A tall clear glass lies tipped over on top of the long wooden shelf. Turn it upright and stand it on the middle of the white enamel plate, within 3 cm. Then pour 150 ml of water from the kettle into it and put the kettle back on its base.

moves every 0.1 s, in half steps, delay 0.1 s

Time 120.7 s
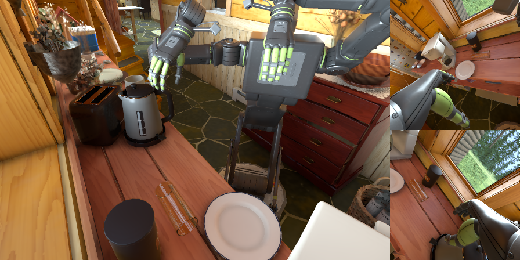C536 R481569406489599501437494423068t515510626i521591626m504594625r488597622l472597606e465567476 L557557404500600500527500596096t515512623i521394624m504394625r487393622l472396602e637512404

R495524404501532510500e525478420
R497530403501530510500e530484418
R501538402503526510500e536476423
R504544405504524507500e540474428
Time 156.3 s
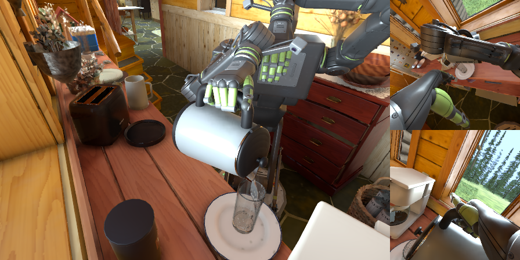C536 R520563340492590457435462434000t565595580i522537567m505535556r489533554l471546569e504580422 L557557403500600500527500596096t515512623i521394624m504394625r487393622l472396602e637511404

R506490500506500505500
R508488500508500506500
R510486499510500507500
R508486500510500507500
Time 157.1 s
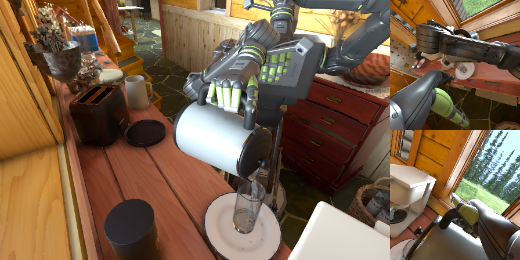C536 R521562339490591460436463433000t565595580i522537567m505535556r489533554l471546569e506578420 L557557403500600500527500596096t515512623i521394624m504394625r487393622l472396602e637511404

hold
R507490502506500505500
R508488500508500506500
R508486500509500508500
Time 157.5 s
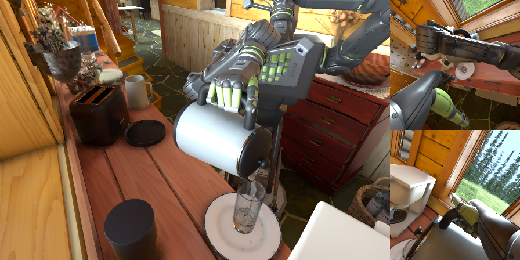C536 R521562339489591460436463432000t565595580i522537567m505535556r489533554l471546569e506578420 L557557403500600500527500596096t515512623i521394624m504394625r487393622l472396602e637511404

R508488500
R506490500507500504500
hold
hold
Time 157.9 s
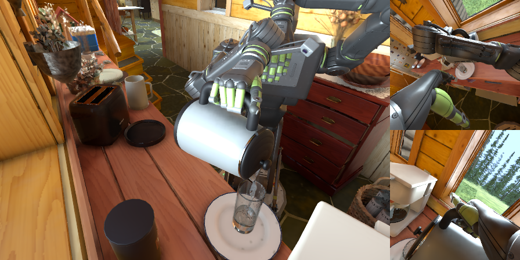C536 R522562338488592462437463432000t565595580i522537567m505535556r489533554l471546569e507576419 L557557403500600500527500596096t515512623i521394624m504394625r487393622l472396602e637511404

hold
hold
R504490505
R504490505506500505500
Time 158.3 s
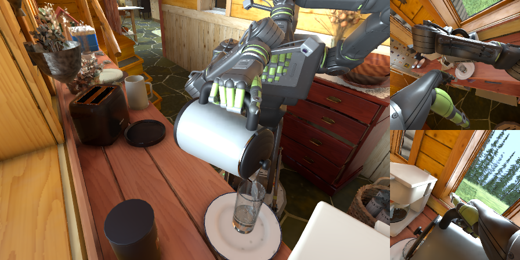C536 R522562338488592462437463432000t565595580i522537567m505535556r489533554l471546569e507576419 L557557403500600500527500596096t515512623i521394624m504394625r487393622l472396602e637511404

R506488500506500507500
R510488497509500508500
R513486494511500509500
R513488496511500509500
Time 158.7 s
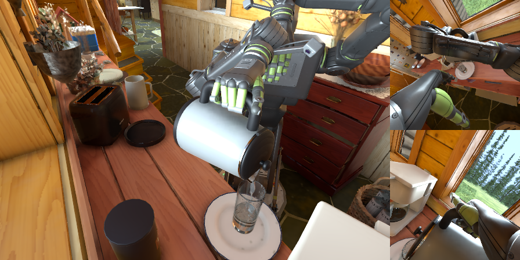C536 R522561337485592464438463431000t565595580i522537567m505535556r489533554l471546569e508575419 L557557403500600500527500596096t515512623i521394624m504394625r487393622l472396602e637511404

R510488499
R504490505505500503500
R494496516499500496500e484512511
R484502525491500490500e467530522
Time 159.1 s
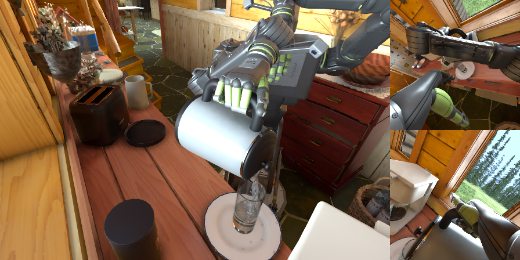C536 R523561336484592465438463430000t565595580i522537567m505535556r489533554l471546569e510573418 L557557403500600500527500596096t515512623i521394624m504394625r487393622l472396602e637511404

R478506531485500485500e460542528
R478508533485500485500e459546533
R480510531487500485500e467546530
R485506527488500487500e473542529
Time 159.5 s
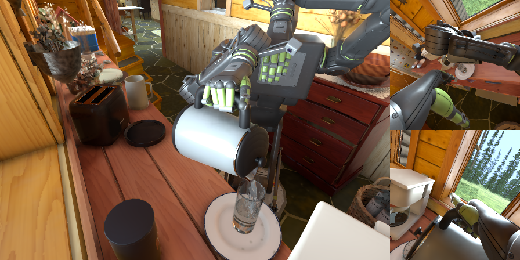C536 R518564342495588453434461436000t565595580i522537567m505535556r489533554l471546569e502582423 L557557403500600500527500596096t515512623i521394624m504394625r487393622l472396602e637511404

R490502522493500492500r500501498e479530523
R496498514496500495500e484518517
R500494508e492506509
Rr500501498e498498501
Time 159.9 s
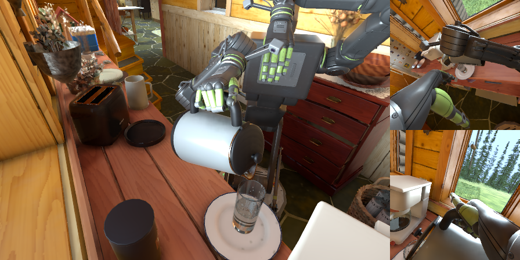C536 R516566345502584445431461439000t565595580i522537567m505535556r489533554l471546569e498590428 L557557404500600500527500596096t515512623i521394624m504394625r487393622l472396602e637511404

hold
hold
R498490509500500500500
R494492516496500495500
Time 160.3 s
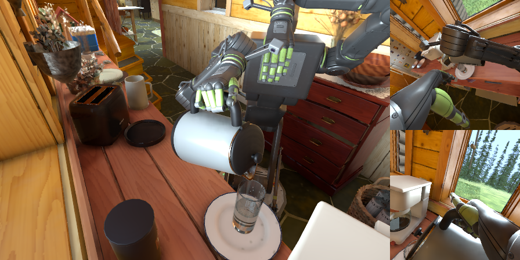C536 R516566345502584445431461439000t565595580i522537567m505535556r489533553l471546569e498590428 L557557403500600500527500596096t515512623i521394624m504394625r487393622l472396602e637511404

R486494525491500492500
R482494530488500489500
R476496538483502484500
R471498544477504479500r500501498e471548552
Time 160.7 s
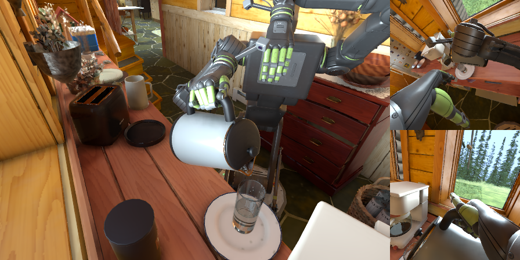C536 R512566349509577437427462443000t565595580i522536567m505535556r489533553l471546568e495595433 L557557403500600500527500596096t515512623i521394624m504394625r487393622l472396602e637511404

R468504547477506478500e475554557
R468506549477508478500e480554560
R470508548475512480500i500500497r500501498e486554560
R470510548476516482500e496554557
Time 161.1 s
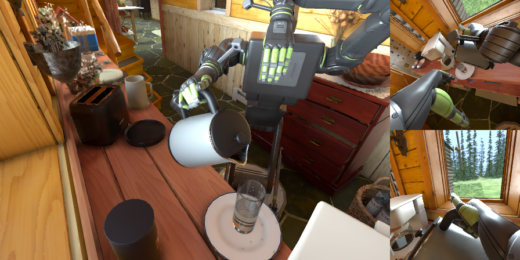C536 R505568358516561422418464455000t565595580i522536567m505535556r489533553l471546568e490606445 L557557404500600500527500596096t515512623i521394624m504394625r487393622l472396602e637511404

R472514548479520483500e503554553
R474516545479524485500r500501498e512552549
R475518543482528487500e517546539
R478518540485532490500e523544529
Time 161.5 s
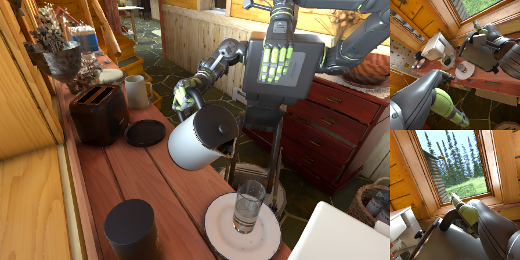C536 R498572367509544410409468475000t565595580i521536567m505534556r489533552l471546568e491618457 L557557404500600500527500596096t515512623i521394624m504394625r487393622l472396602e637511404

R481520535488534493500e528538517
R486520531488536495500r500501498e530534510
R488518531489536497500e529528506
R487514533487536498500e529526506
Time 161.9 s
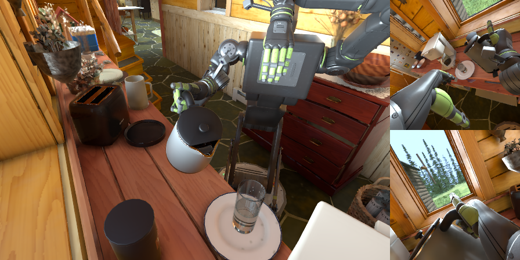C536 R492578374488534407404470502000t565595580i521536567m505534556r489533552l471546568e497626462 L557557403500600500527500596096t515512623i521394624m504394625r487393622l472396602e637511404

R486514539487536498500e532526509
R488512543487536498500l500500499e529526508
R489510549485536500500e526522511
R488508553484536501500i501501496e521520515
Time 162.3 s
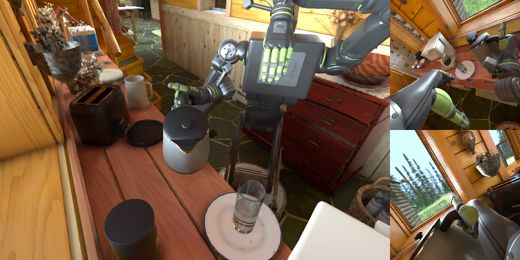C536 R488582382464525410408472529000t565595580i521536567m505534556r489533552l471546568e504631465 L557557403500600500527500596096t515512623i521394624m504394625r487393622l472396602e637511404

R486504560482534501500e516516520
R483500565480532504500e514516525
R482496574479532506500r500501498e509514531
R480494583477532507500e521520536
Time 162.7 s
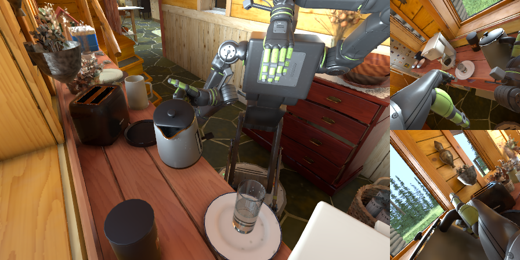C536 R483583395442512419419475554000t565595580i522536566m505534555r489533552l471546567e507635470 L557557403500600500527500596096t515512623i521394624m504394625r487393622l472396602e637511404

R480492589477532507500e529522542
R477492594478532509500e519516544
R473494593478532511500e520514548
R468498591481534512500r500501498e527514549
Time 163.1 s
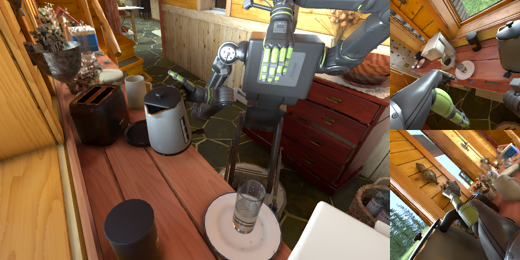C536 R477583415425497434436480574000t565595580i522535566m505534555r489533552l471546567e511639480 L557557404500600500527500596096t515512623i521394624m504394625r487393622l472396602e637511404

R465506587482534511500l500500499e518508547
R463512581484534511500e519506544
R460518572486534510500e528508533
R464520563490530509500e522504525
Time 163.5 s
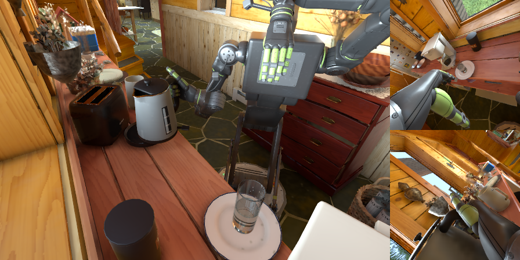C536 R469585434412485455457484589000t565595580i522535566m505534555r489533551l471545567e515642492 L557557404500600500527500596096t515512623i521394624m504394625r487393622l472396602e637512404

R470520548492524507500e507500519
R477514536493518504500i500501496e498498509
R484508523495514504500e496498501
R490506515496510501500e498498499
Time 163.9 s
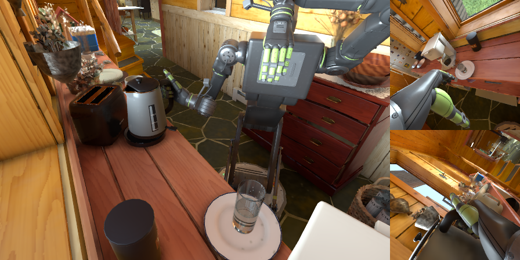C536 R462590444407480470473485595000t565595580i522535566m505534555r489533551l471545567e518642498 L557557404500600500527500596096t515512623i521394624m504394625r487393622l472396602e637512404

R496500509e499498496
Re499498496
hold
R502492501494500502500
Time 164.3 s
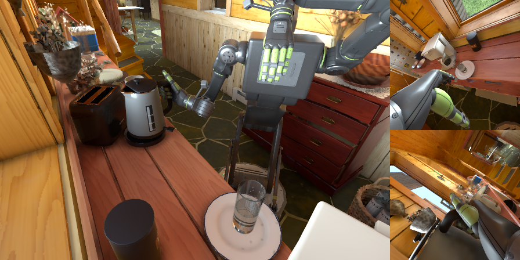C536 R460591445406481473476485596000t565595580i522535566m505534555r489532551l471545567e518642498 L557557404500600500527500596096t515512623i521394624m504394625r487393622l472396602e637512404

R502494501492500502500r500501498
R502492501492500502500
hold
R502492501494500502500
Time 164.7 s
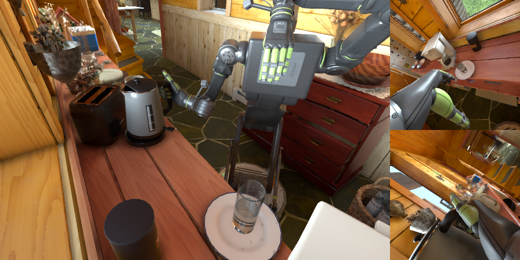C536 R460591445406480474476488596000t565595580i522535566m505534555r489532551l471545567e518642498 L557557404500600500527500596096t515512623i521394624m504394625r487393622l472396602e637511404

R501498504
R498500507494500502500
R496502507
R498500507495500504500
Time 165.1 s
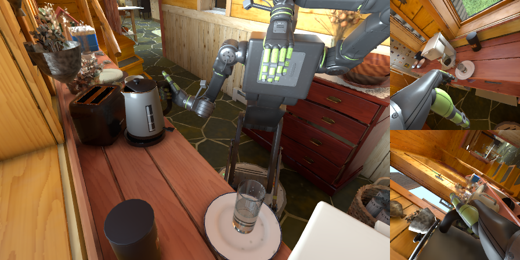C536 R460592446406480474476489596000t565595580i522535566m505534555r489532551l471545567e519642498 L557557404500600500527500596096t515512623i521394624m504394625r487393622l472396602e637511404

R498500507
R498500507494500502500
R496500507
R496500507494500502500
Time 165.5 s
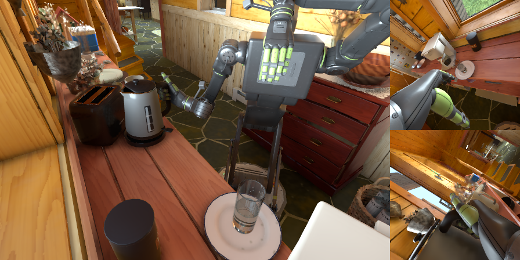C536 R458594447406480474476490596000t565595580i522535566m505534555r489532551l471545567e519642500 L557557404500600500527500596096t515512623i521394624m504394625r487393622l472396602e637511404

R497502505494500502500
R497502505
R498502507
R500502506494500502500
